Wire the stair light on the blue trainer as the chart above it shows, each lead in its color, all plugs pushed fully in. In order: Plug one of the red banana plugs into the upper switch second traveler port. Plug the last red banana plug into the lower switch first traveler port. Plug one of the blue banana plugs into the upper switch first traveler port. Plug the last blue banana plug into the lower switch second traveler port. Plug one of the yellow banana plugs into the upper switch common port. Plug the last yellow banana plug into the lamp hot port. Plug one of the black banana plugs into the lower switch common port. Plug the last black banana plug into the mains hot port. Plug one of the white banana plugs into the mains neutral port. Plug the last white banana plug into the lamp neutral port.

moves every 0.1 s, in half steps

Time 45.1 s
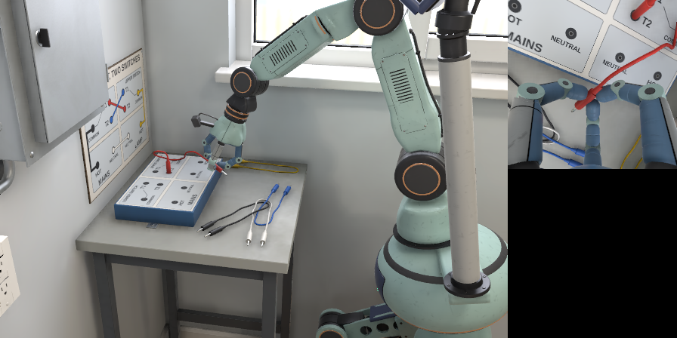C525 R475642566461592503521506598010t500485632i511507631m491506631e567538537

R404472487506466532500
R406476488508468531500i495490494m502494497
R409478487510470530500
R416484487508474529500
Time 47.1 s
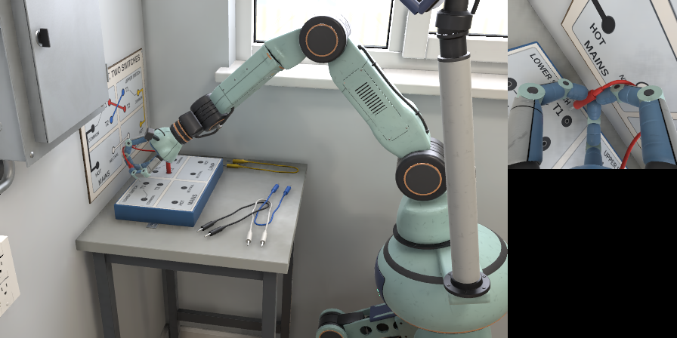C525 R424641558418556487470479593008t500485632i508509630m493507630e541554544

hold
hold
R504500500507496500500
R510500504513492499500
R511500505514490500500
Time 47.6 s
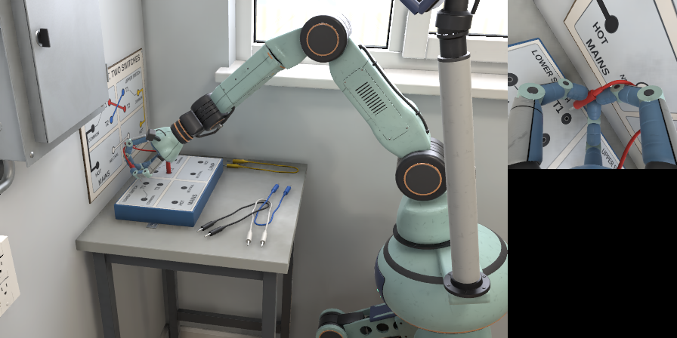C525 R425641559419557487467474591008t500485632i508509630m493507630e542554544

R510502504514490500500
R508504503
R506508502503498499500
R504512500
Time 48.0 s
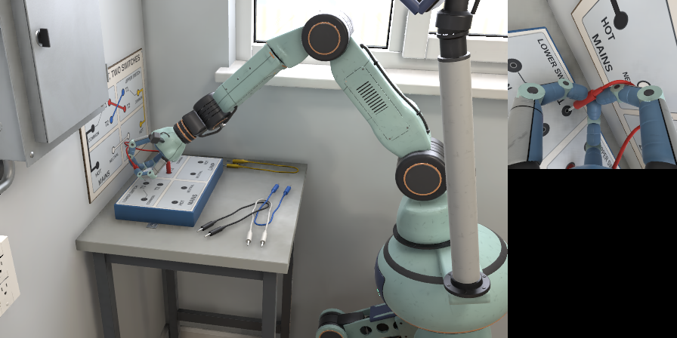C525 R427642559420558487463468587008t500485632i508509630m493507630e542553544

R502512501
R500510500
R502508501
R505504503498502496500
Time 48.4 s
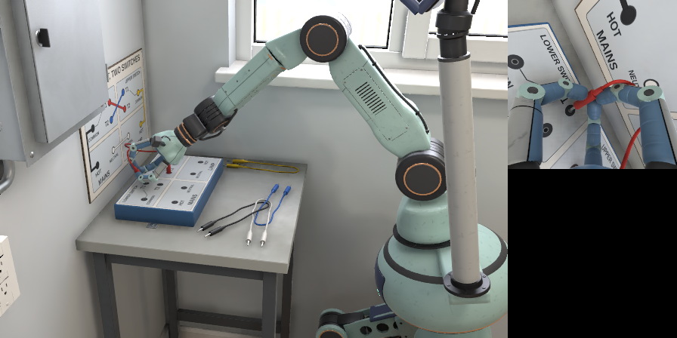C525 R427644560420558487463468587008t500485632i508509630m493507630e541554545

R508500505497504493500
R512498508495504492500
R516500508494506491500
R516500508495506490500
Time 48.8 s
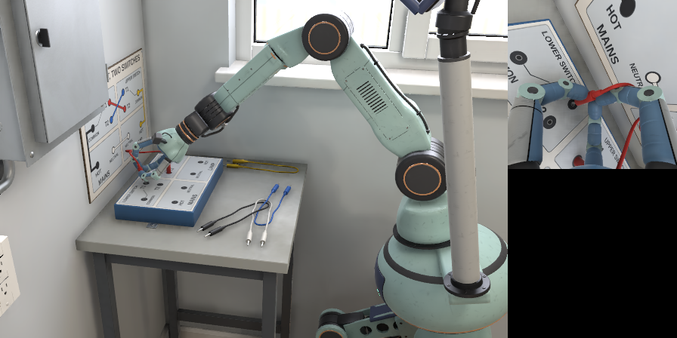C525 R430644561422562487464473590008t500485632i507509629m494507630e543553544

R514502509495506490500
R510506506495506490500
R504510505496504491500t500511493
R502512504498504492500
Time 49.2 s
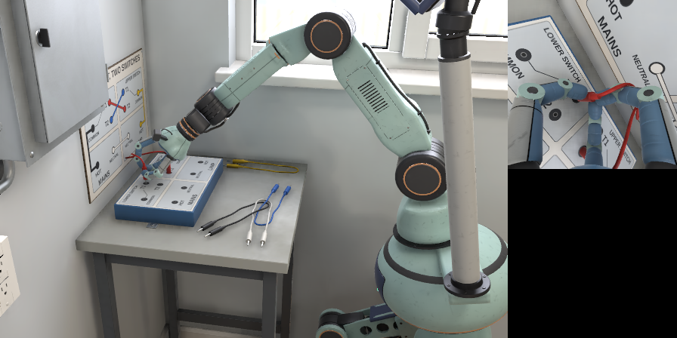C525 R431644562426566488466479592008t500484633i507508629m494507630e544552544

R502512501499502494500
hold
R502504501499500497500
hold
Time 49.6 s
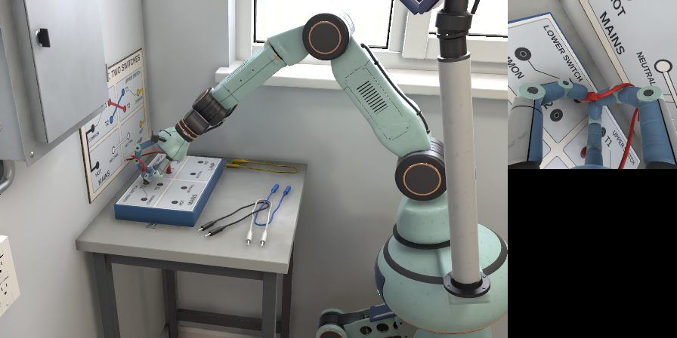C525 R431646562428568488467481592008t500484633i507508629m494507630e543553545

hold
Rt500511493i493493495
R502500501t500507495i497495498m502496497
R502500501501500498500t500500498i505500501m494500500
R500498500502500494500t500495499i510503503m488504502
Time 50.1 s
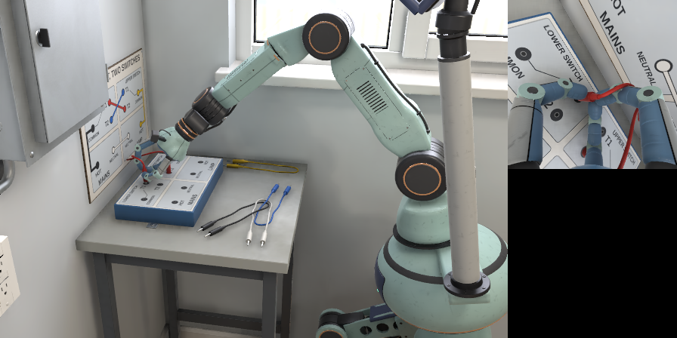C525 R431646562428569488467481592009t500484633i507509629m493508630e543553545

R501492498502500485500t500494499i512503503m487504502
R501488498504498474500i511502503
R499488502506498468500i509502502m493503501
R498494503506500464500i508501502m495502501
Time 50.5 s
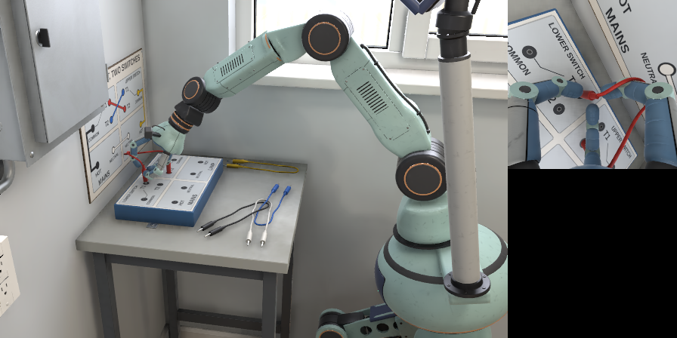C525 R432644562441580489463485592026t500478632i517510632m482511632e542554544

R497494501506500461500
R497496501506500461500t500501500i505501502m498501501
R498496499507500462500
R497494498507500462500i502501501m501500500
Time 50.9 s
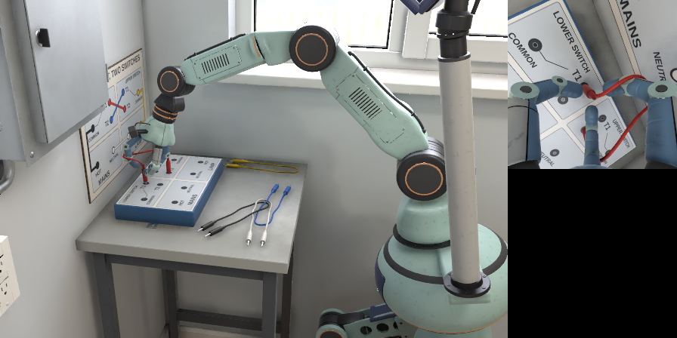C525 R433644562466594494460491591030t500479632i521511633m479511633e534560544

R498494496507500462500m501500500
R498498496506498464500i501501500m502500500
R499500497503498476500i500501501m502500500
hold
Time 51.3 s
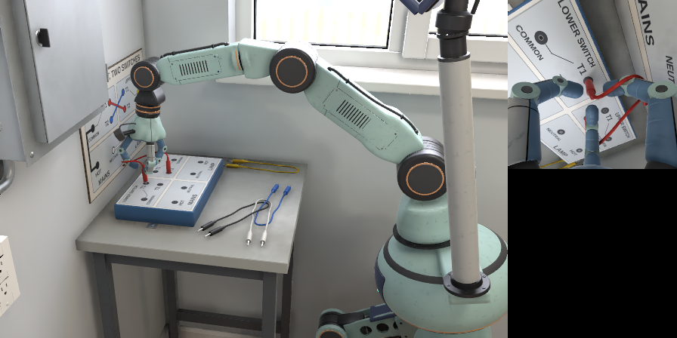C525 R433643562488599498459496591029t500479632i521511633m480511633e525572544

R500500496499500497500i500500501
hold
Ri499500500m501499500
hold
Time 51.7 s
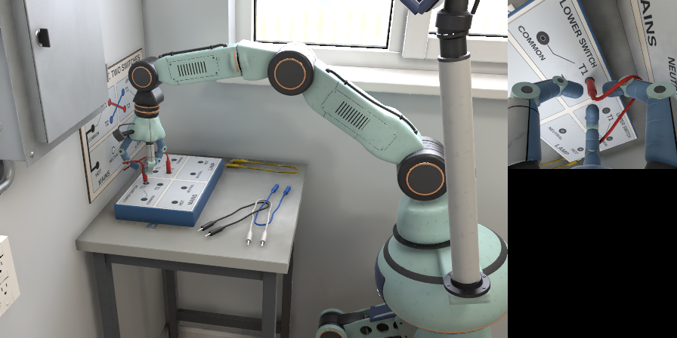C525 R434643562490599498459497591028t500479632i519511633m481511633e524572544

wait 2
Ri501499500
Ri499498499m501499499
R498500499t500504500i495497499m505497499
R494500498m505498500
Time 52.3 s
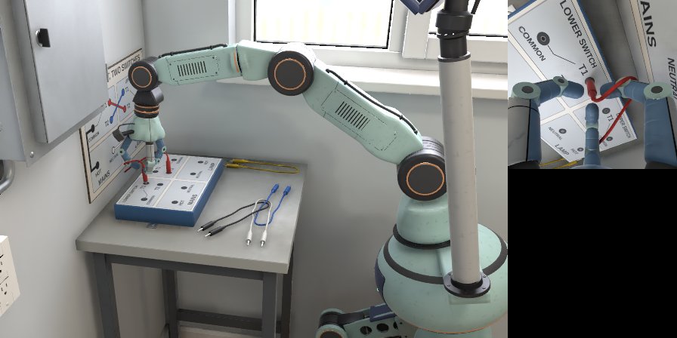C525 R433643562490599498459498591021t500481632i516509632m484509632e524573544

R494500498t500504500i496498500m504498500
R496500500t500504500i496497500m504498500
R498500499m504497500
Rt500504500i497497500m504498500
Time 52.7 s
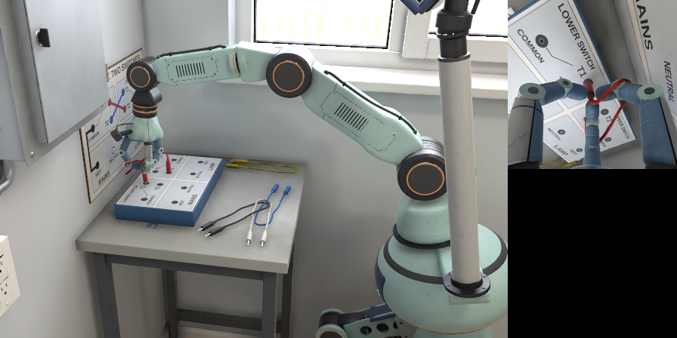C525 R432643562490599498459498591011t500485632i511506632m489507633e523574544

Rt500504500i496498500m504498500
Rt500504500i496498500m504498500
Rt500499500i496498501m500499500
R500502500i496497500
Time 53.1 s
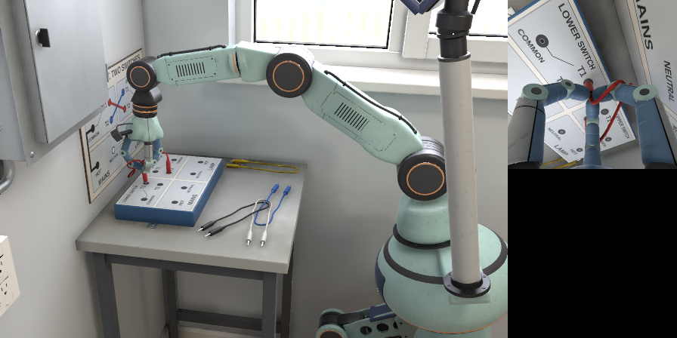C525 R433643562490599498459498591006t500487633i507505633m490506634e523574544

R502504501t500505497i496497496m506496495
R504504500t500511494i490494490m513493490
R504508500t500513492i488493487m516491487
R502514501t500513491i486492487m516490486
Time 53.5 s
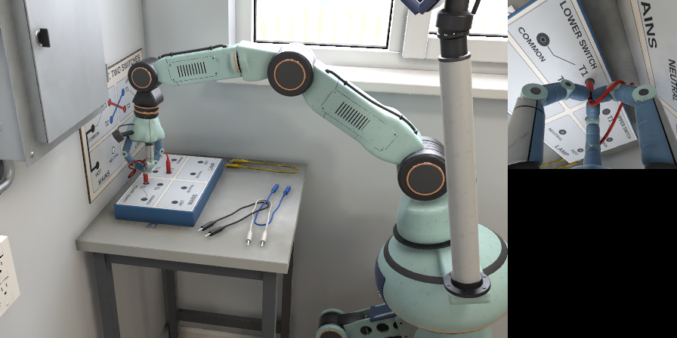C525 R433643562490599498459498591006t500487633i507505632m490507633e524573544

R499520502t500514490i484490485m518489484
R499524502t500515489i483489483m520487482
R500526500t500516489i482489483
R500524500
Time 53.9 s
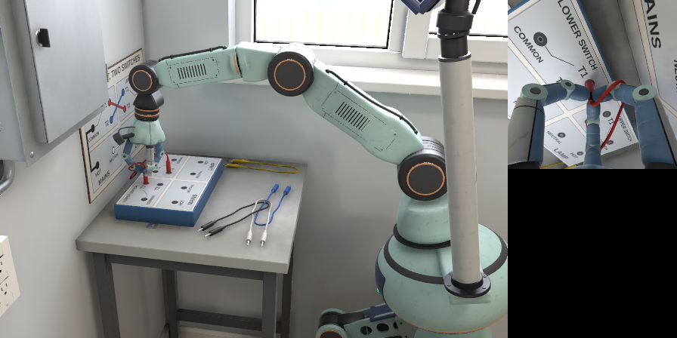C525 R433645562489599498459497591006t500488632i507505632m490507633e524573544

R500524500i482489482m520487482
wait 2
R500512500
R500502500
R500498500
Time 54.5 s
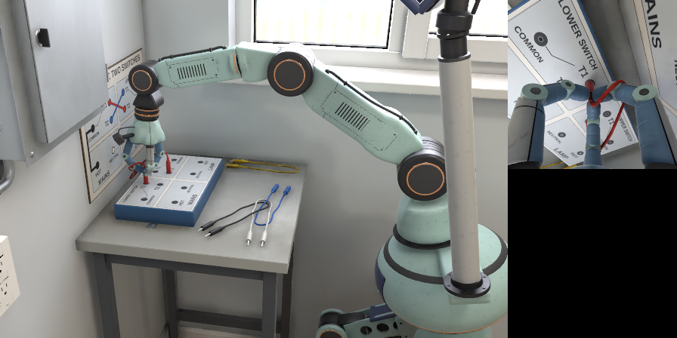C525 R433645562490599498459498591006t500488632i507505632m490507633e524573544

R500496500t500515489i482489483
Rt500508495i491494492m511492492
Rt500488507i511505506m491503505
Rt500476510i526515511m476512510
Rt500472510i531517511m471515510
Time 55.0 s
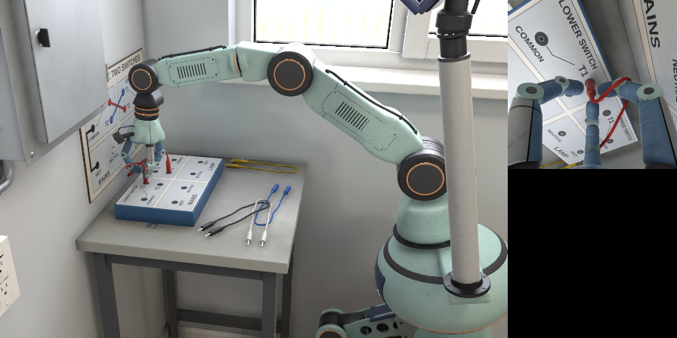C525 R433644562490599498459498591033t500473641i519512640m479512640e524573544

Rt500480505i530517507m479512507
Rt500489502i523513502m491505502
Ri517509500m498501500
Rt500499499i512506499
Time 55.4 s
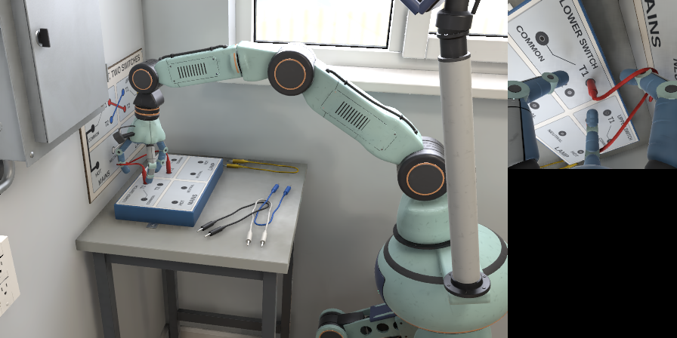C525 R434644562490599498459498591070t500458645i541524644m465520644e524573544

hold
Ri504501500
R500498500i501500500
R500496500i498498500
